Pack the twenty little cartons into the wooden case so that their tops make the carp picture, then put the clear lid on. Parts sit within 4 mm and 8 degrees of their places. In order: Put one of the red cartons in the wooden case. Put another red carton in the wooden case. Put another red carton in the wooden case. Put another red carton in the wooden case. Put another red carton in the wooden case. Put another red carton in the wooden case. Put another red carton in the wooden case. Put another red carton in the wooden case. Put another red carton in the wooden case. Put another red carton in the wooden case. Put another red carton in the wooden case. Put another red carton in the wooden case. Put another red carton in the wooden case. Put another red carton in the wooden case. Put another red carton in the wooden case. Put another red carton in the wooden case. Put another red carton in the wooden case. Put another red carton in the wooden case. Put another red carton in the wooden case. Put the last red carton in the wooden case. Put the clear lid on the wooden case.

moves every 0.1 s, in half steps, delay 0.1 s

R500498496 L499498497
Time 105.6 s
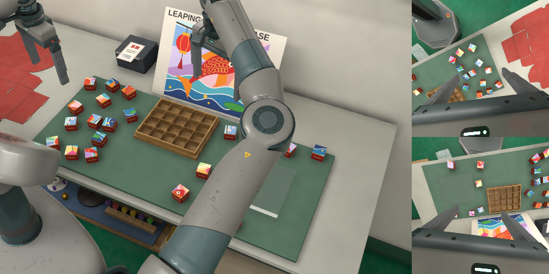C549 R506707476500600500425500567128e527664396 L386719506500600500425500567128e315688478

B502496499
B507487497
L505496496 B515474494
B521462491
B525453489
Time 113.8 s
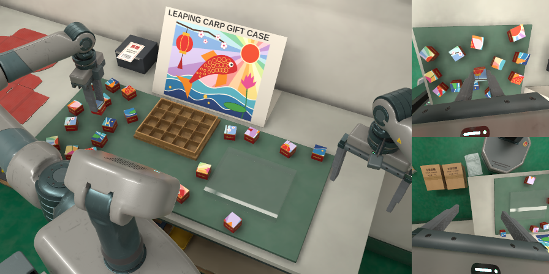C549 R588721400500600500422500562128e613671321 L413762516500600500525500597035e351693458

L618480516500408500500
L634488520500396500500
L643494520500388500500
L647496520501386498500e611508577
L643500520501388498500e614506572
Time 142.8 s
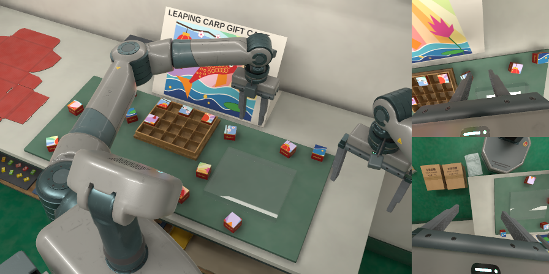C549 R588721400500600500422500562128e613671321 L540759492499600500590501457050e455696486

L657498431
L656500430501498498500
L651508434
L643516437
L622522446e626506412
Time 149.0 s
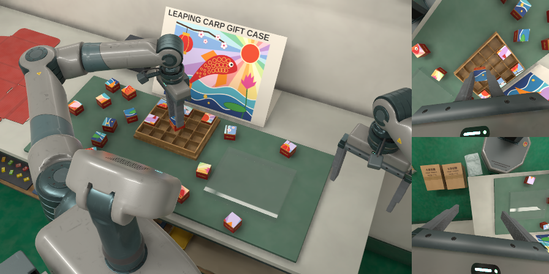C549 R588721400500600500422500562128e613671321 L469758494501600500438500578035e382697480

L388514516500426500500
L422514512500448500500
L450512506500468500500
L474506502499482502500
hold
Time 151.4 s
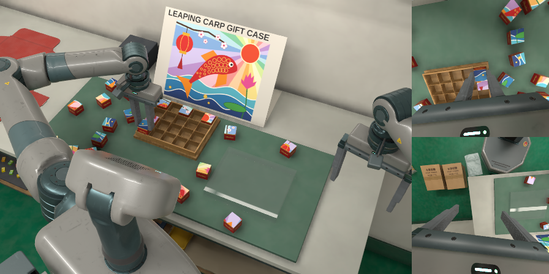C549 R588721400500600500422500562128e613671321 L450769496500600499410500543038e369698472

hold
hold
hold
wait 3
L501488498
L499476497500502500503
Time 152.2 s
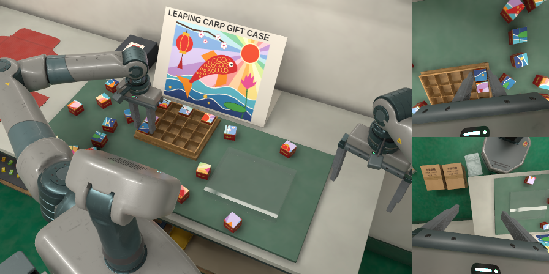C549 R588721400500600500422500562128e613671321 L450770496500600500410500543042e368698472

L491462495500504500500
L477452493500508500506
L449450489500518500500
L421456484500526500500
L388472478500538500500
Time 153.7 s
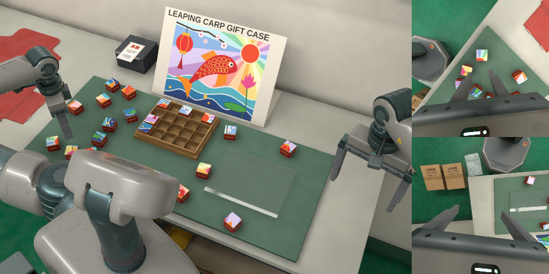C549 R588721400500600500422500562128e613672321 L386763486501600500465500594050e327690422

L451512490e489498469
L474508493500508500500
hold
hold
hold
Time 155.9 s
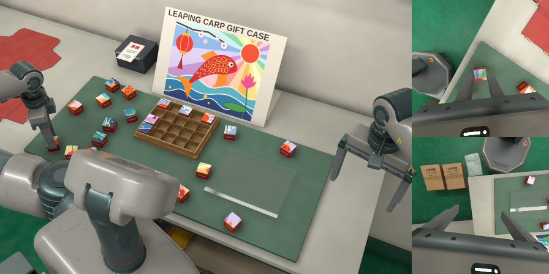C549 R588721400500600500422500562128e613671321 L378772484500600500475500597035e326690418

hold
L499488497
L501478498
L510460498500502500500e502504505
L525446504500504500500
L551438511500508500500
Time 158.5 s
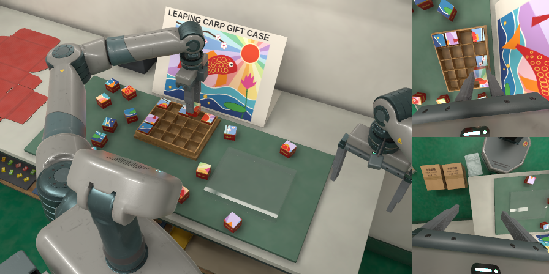C549 R588721400500600500422500562128e613671321 L490761510500600500543501590035e408699488

L511500501
hold
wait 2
L499498497
hold
L496506498
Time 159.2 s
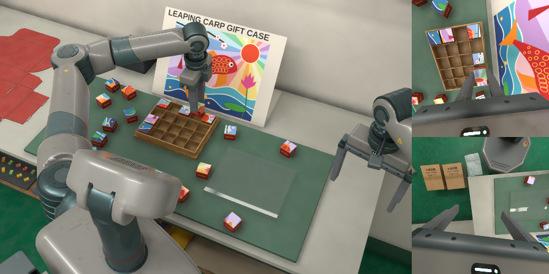C549 R588721400500600500422500562128e613671321 L492761511500600500543500590035e409699488

L496516498
L496532498
L498542499
L499542497
L499534497500500500514e504510500
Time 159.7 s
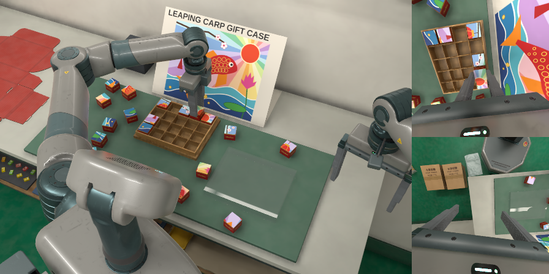C549 R588721400500600500422500562128e613671321 L491768511500600500543500590035e409702488

L501520498500500500507e506500501
Le506500501
hold
hold
hold
L499488497
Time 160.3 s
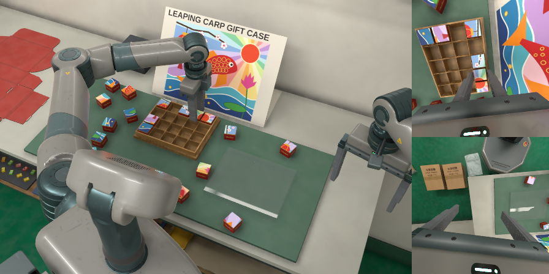C549 R588721400500600500422500562128e613671321 L491770511500600500543500590042e409702488

L502476496502498501503
L508460493502494501500
L520450488500490500503
L541450476500478500500
L565458466500468500500
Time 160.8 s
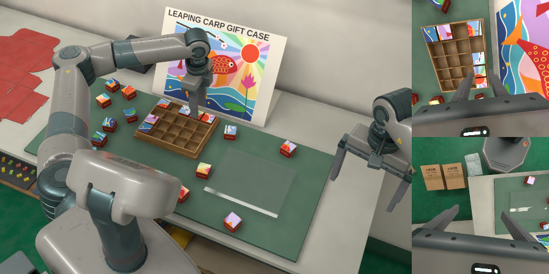C549 R588721400500600500422500562128e613671321 L494764510500600500539500592048e411700488

L592470453500452500500
L613482442500442500500
L629492434500434500500e624500503
L638496429500428500505e634500497
L640498428501426498500e640500491
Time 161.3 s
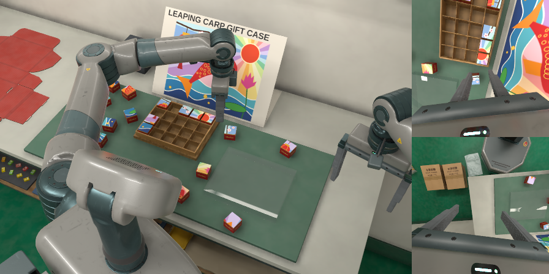C549 R588721400500600500422500562128e613671321 L515761499500600500501500600053e431699490

L641498427501426498497e639502484
L641498427501426498500
L641500427501426498500
L638504429500428500500
L629512434500432500500
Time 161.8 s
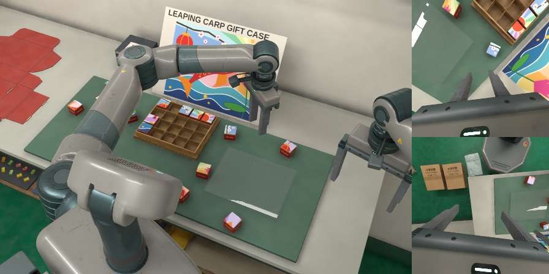C549 R588721400500600500422500562128e613672321 L543761485499600500452500588050e459700485

L611516442501442498500
L589520454501452498500
L562516467501466498500
L538514479501478498500
L519508490
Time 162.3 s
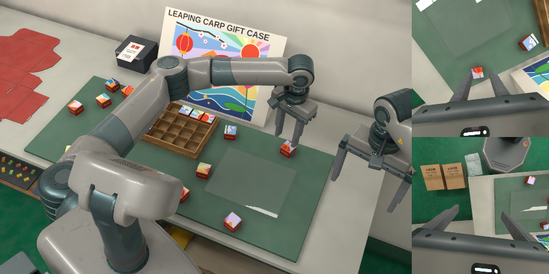C549 R588721400500600500422500562128e613672321 L561764477499600500427500569050e476702478

L507504495
hold
hold
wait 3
L496498500
hold
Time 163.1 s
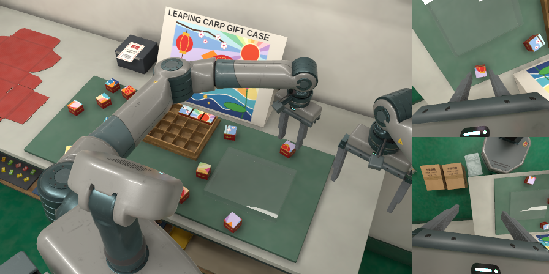C549 R588721400500600500422500562128e613672321 L562765476500600500426500567050e477703477

L496498500e505494498
hold
hold
hold
hold
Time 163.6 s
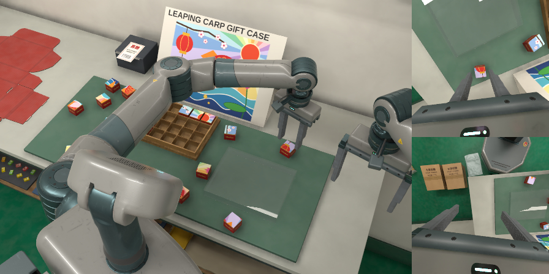C549 R588721400500600500422500562128e613671321 L562765476500600500426500567050e476702478

L498504499
L498512499
L498524499
L498532499500498500492
L498532499
L498526499
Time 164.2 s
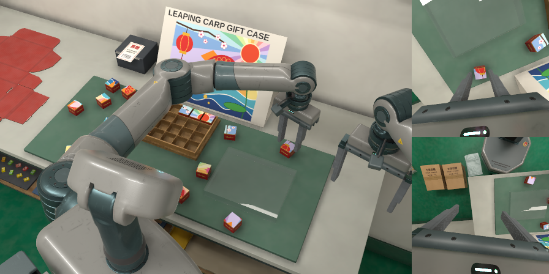C549 R588721400500600500422500562128e613671321 L562770476500600500426500567042e476704477

hold
hold
hold
L498500499500500500490
hold
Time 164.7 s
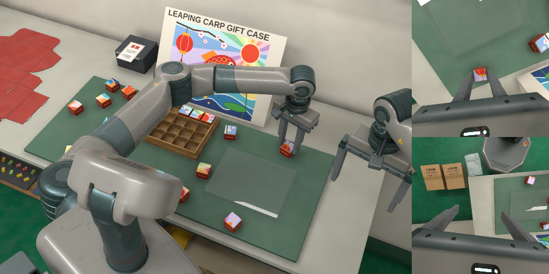C549 R588721400500600500422500562128e613671321 L562772477500600500425500567041e476706477

hold
hold
hold
L496498498501500498495
hold
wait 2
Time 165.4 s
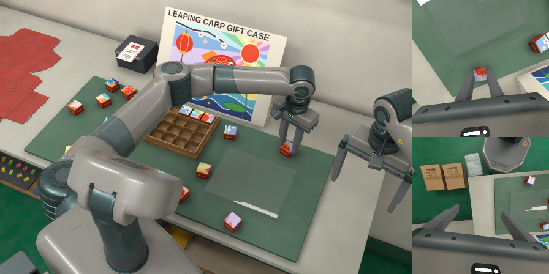C549 R588721400500600500422500562128e613671321 L561772476500600501425500567035e476706478

hold
L496490500500502500500
L490478502500506500500
L473460509500520500500
L451446515500538500500
L420438528499562502500
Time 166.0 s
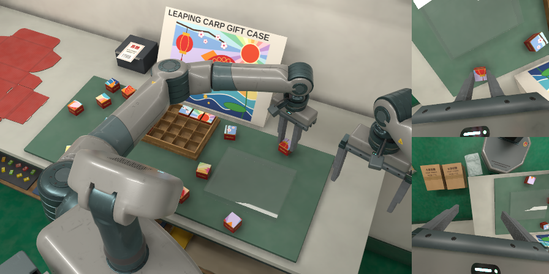C549 R588721400500600500422500562128e613671321 L558767478500600501432500573035e473704479

L392438539499584502500
L364450549499606502500e376470544
L345464555499620502500
L335478559499630502500
L332488560499632502500
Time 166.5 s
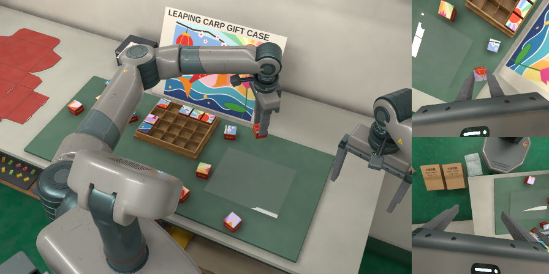C549 R588721400500600500422500562128e613671321 L533759487500600501495499600035e448698488

L333494558499632502500
L335498559499630502500
L337498558499630502500e351496497
L337498558499630502500e353490489
L341498555502628501500
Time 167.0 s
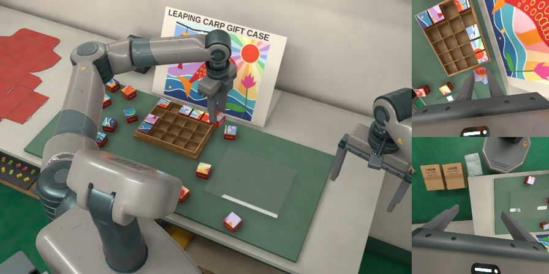C549 R588721400500600500422500562128e613671321 L501758500500600500574500567035e416698489

L344498554502626501500
L346502553502624501500
L348506554499622502500
L361510547499610502500
L382512540500594500500
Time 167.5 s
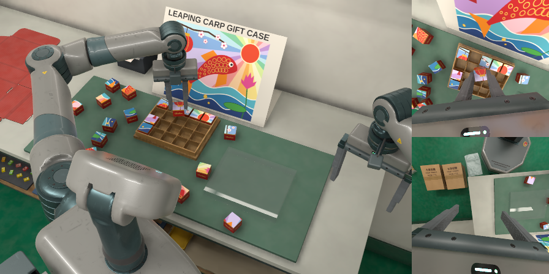C549 R588721400500600500422500562128e613672321 L471759511500600500599500490035e390698483

L413512529502572501500
L442510520502548501500
L468506510502528501500
hold
hold
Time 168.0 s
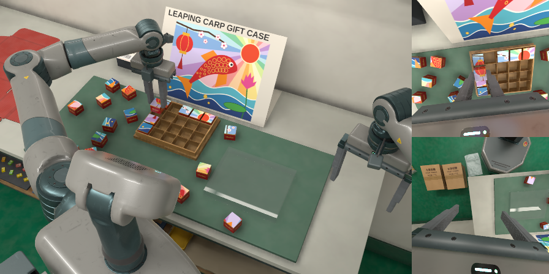C549 R588721400500600500422500562128e613672321 L459762515500600500590500457035e381698479

hold
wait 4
L502496496
hold
hold
L502496496
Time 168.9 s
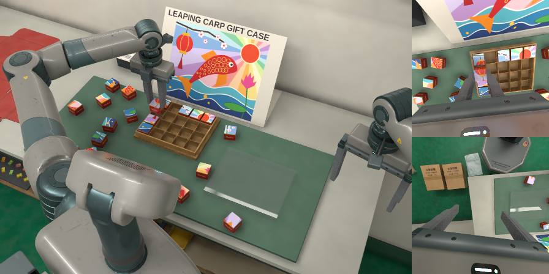C549 R588721400500600500422500562128e613672321 L459762515500600500590500457035e381698479

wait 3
L499506497
L499516497
L499532497
L499542497
L501540498e505502503
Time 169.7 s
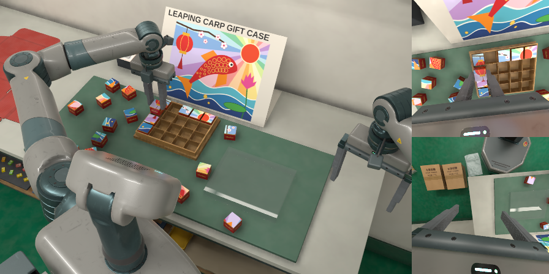C549 R588721400500600500422500562128e613672321 L459765515500600500590500457035e381699479

L501532498500500500514e504500502
L501518498500500500507e504498502
Le504502502
hold
hold
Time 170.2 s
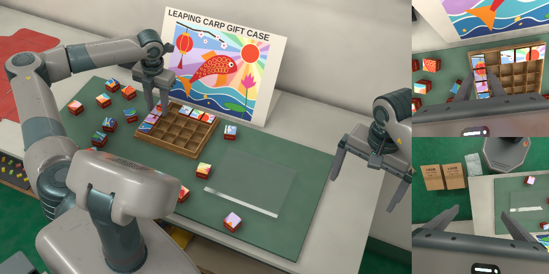C549 R588721400500600500422500562128e613672321 L459770515500600500590500457042e382699480

hold
L499498497
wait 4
L501488498
L499476497500500500503
L490460493501498498500
L477450484500496500503
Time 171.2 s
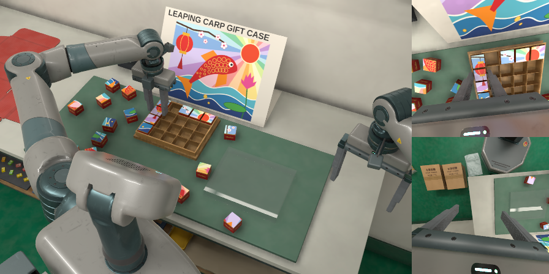C549 R588721400500600500422500562128e613672321 L459769515500600500590500457045e381698479

L454450467500490500500
L432458453500486500500
L401472435500480500500
L377484421500474500500
L360492410500470500500
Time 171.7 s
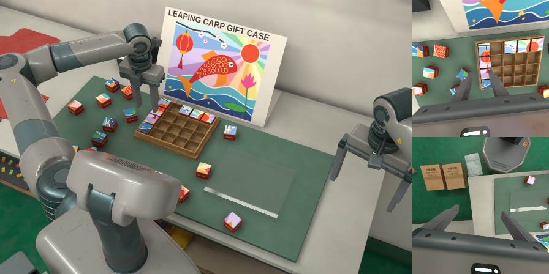C549 R588721400500600500422500562128e613672321 L447761508500600500593500465048e366696471

L352496403500468500505
L349498400499468502500
L347500399497468501497
L351506401497470501500
L359510407497472501500e402476355
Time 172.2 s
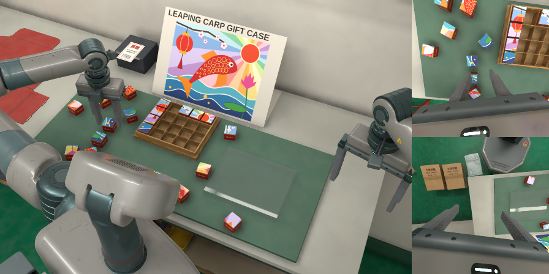C549 R588721400500600500422500562128e613672321 L418761490500600501599500485050e340691445

L379516420497476501500e421482369
L403518434500480500500e445490393
L432518453500486500500
L457514469500490500500
hold
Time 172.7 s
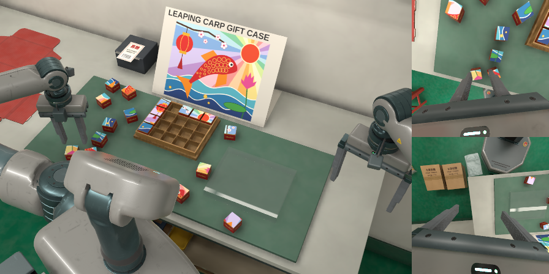C549 R588721400500600500422500562128e613672321 L397764476500600501600500500050e328689424

L491502491
hold
hold
hold
L498504499
L498512499
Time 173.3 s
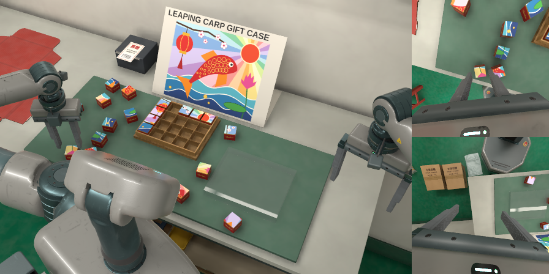C549 R588721400500600500422500562128e613672321 L395765475500600500600500501050e328688423

L498524499
L500532500500500500492
L501530498
L501524498
L499514497
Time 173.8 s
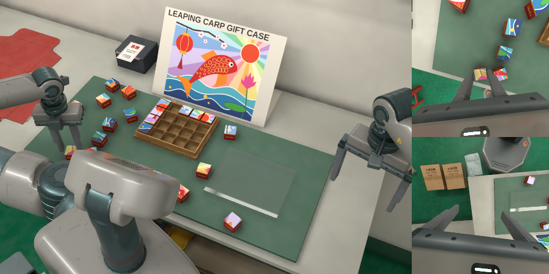C549 R588721400500600500422500562128e613672321 L395771475500600500600500501042e328688424

L499506497
hold
L501500498500500500490
L501498498
hold
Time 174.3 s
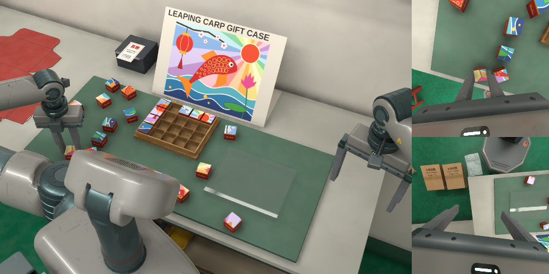C549 R588721400500600500422500562128e613672321 L395772475500600500600500501035e328688424

hold
L499498497500500500495
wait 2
L499490497
L501478498e498506499
L504460497500498500500e500504500
L510448498500494500500e502506505
L527440500500480500500
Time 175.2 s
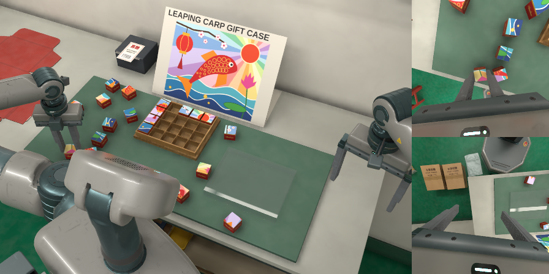C549 R588721400500600500422500562128e613672321 L395768475500600500600500502035e328689424

L550440503500460500500
L583450509500434500500
L608464513500414500500
L627480516500400500500e574518626
L636490516500392500500
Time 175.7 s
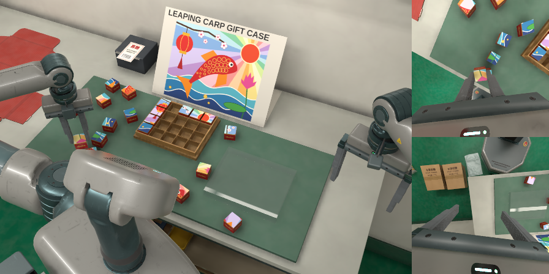C549 R588721400500600500422500562128e613671321 L408759477500600500593500538035e336690438

L640494516500388500500
L641496514500386500500
L643496515500386500500
L647496515501384498500
L649498516501382498500
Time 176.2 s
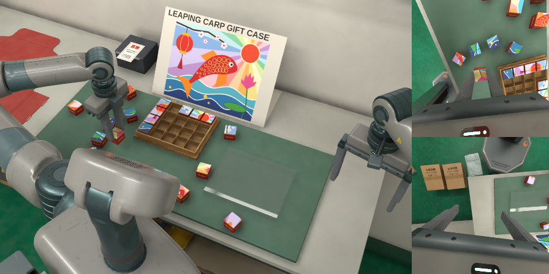C549 R588721400500600500422500562128e613671321 L436758481499600500541501591035e356693463

L653498518501378498500
L657498518500374500500
L662500518500370500500
L664502517503370499500
L656506515503374499500e656516560
